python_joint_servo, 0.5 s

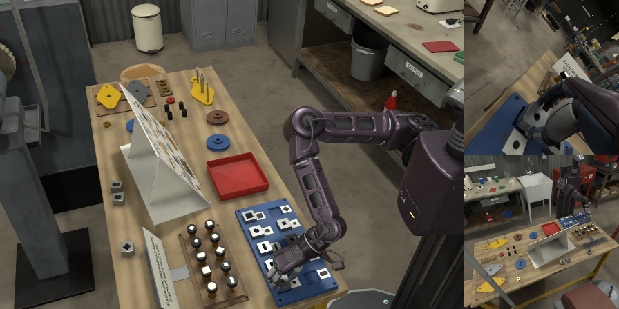R joints 101 3 -124 115 42 -71 113, 444 83 866, 12 -6 -99, 96 27 9, 30, tips 14 17 104, 20 60 106, 5 60 105, -8 36 47, -18 35 42. Torso joints 629. Base. Camera 628 715 1843, -6 -76 -65, -100 7 1
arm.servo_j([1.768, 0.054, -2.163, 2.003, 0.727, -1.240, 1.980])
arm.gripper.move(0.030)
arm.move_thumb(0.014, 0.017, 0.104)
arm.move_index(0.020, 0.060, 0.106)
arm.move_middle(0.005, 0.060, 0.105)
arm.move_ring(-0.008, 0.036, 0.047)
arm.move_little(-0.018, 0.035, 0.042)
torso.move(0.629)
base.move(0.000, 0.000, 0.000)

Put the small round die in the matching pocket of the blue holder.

arm.servo_j([1.730, 0.125, -2.121, 1.972, 0.773, -1.136, 1.910])
arm.gripper.move(0.016)
arm.move_thumb(0.015, 0.041, 0.097)
arm.move_index(0.018, 0.046, 0.102)
arm.move_middle(0.005, 0.049, 0.102)
arm.move_ring(-0.008, 0.035, 0.047)
